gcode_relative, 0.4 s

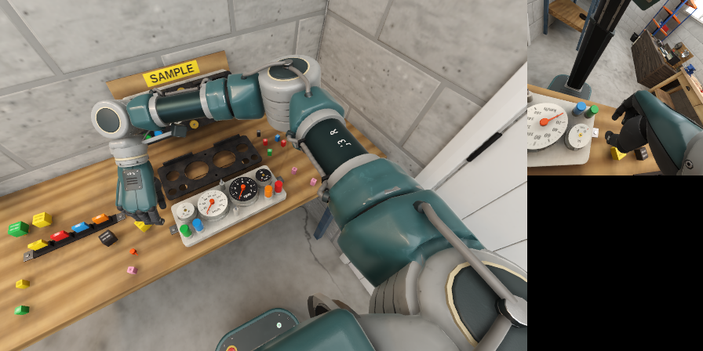R 436 81 103, 0 0 -100, -96 29 0, 12, tips 15 28 124, 15 66 125, 7 43 74, -10 40 66, -21 39 59. Base. Camera 120 -32 597, 51 -24 -82, -43 -90 0

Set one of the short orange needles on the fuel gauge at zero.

G91 G1 X-12.1 Y80.1 Z-35.9 A0.0 B-0.1 C-20.9 S12.2
